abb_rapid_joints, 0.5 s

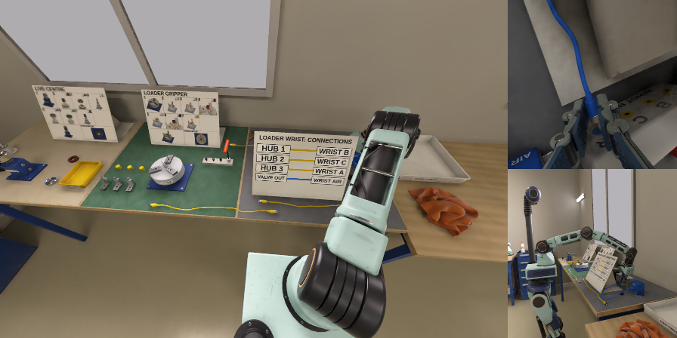R joints 26 70 -15 51 38 80 -46, 594 -218 901, -1 48 -88, 1 88 48, 14. Torso joints 430. Base. Camera -5 141 1559, 62 5 -79, 8 -100 0
MoveAbsJ [25.6,70.5,-14.6,51.2,37.6,79.9,-45.9], vmax, fine, tool0;
g_MoveTo 13.9;
Set_torso [430.1];
Set_base [0.0,0.0,0.0];

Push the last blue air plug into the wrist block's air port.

MoveAbsJ [25.8,74.9,-14.1,41.6,37.8,82.7,-42.3], vmax, fine, tool0;
g_MoveTo 0.0;
Set_base [-0.3,0.0,0.0];
